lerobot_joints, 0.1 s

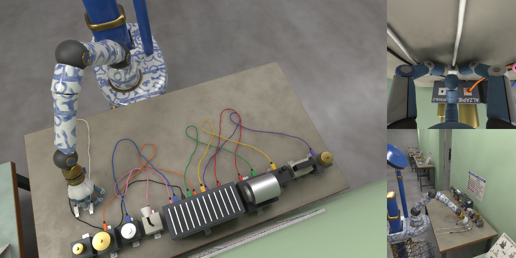R joints 34 34 4 97 32 22 -114, 612 -265 10, 54 -5 -84, 49 83 26, 29, tips 0 -23 132, 20 12 133, 18 -10 96. Torso joints 402. Base. Camera 862 32 1086, -37 15 -92, 34 94 2
{"j1.pos": 34.3, "j2.pos": 33.5, "j3.pos": 4.2, "j4.pos": 97.2, "j5.pos": 31.9, "j6.pos": 22.2, "j7.pos": -113.9, "grip.pos": 20, "thumb_x.pos": 0.0, "thumb_y.pos": -23.1, "thumb_z.pos": 132.5, "index_x.pos": 20.3, "index_y.pos": 11.8, "index_z.pos": 132.6, "middle_x.pos": 18.0, "middle_y.pos": -10.0, "middle_z.pos": 95.7, "t1.pos": 402.5, "forward.pos": 0.0, "left.pos": 0.0, "turn_left.pos": 0.0}

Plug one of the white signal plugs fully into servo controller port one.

{"j1.pos": 34.3, "j2.pos": 33.5, "j3.pos": 4.2, "j4.pos": 97.2, "j5.pos": 31.9, "j6.pos": 22.2, "j7.pos": -113.9, "grip.pos": 18, "thumb_x.pos": 0.0, "thumb_y.pos": -18.7, "thumb_z.pos": 135.5, "index_x.pos": 14.8, "index_y.pos": 8.4, "index_z.pos": 134.0, "middle_x.pos": 18.2, "middle_y.pos": -9.9, "middle_z.pos": 95.2, "t1.pos": 402.4, "forward.pos": 0.0, "left.pos": 0.0, "turn_left.pos": 0.0}
